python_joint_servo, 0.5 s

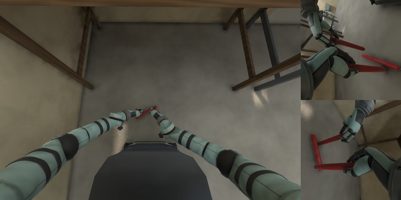R joints 34 15 -56 63 -52 -30 63, 435 -39 216, 40 -18 -90, 58 81 10, 16, tips 13 26 104, 18 54 105, 3 55 105. L joints 44 21 -62 44 -18 13 2, 440 91 171, 38 -2 -92, -9 99 -6, 14, tips 13 -25 104, 18 -49 104, 4 -53 105. Torso joints 5. Base. Head 0 46. Camera 325 0 1014, 23 0 -97, 0 -100 0
right.servo_j([0.594, 0.260, -0.980, 1.093, -0.899, -0.519, 1.099])
right.gripper.move(0.016)
right.move_thumb(0.013, 0.026, 0.104)
right.move_index(0.018, 0.054, 0.105)
right.move_middle(0.003, 0.055, 0.105)
left.servo_j([0.765, 0.366, -1.087, 0.766, -0.309, 0.234, 0.035])
left.gripper.move(0.014)
left.move_thumb(0.013, -0.025, 0.104)
left.move_index(0.018, -0.049, 0.104)
left.move_middle(0.004, -0.053, 0.105)
torso.move(0.005)
base.move(0.000, 0.000, 0.000)
head.move(0.001, 0.799)

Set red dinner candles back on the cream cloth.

right.servo_j([0.674, 0.114, -0.995, 0.784, -1.117, -0.579, 1.454])
right.gripper.move(0.001)
right.move_thumb(0.015, 0.044, 0.098)
right.move_index(0.017, 0.042, 0.101)
right.move_middle(0.004, 0.047, 0.102)
left.servo_j([0.777, 0.379, -1.099, 0.750, -0.308, 0.289, 0.042])
left.gripper.move(0.000)
left.move_thumb(0.015, -0.043, 0.097)
left.move_index(0.017, -0.043, 0.103)
left.move_middle(0.004, -0.041, 0.100)
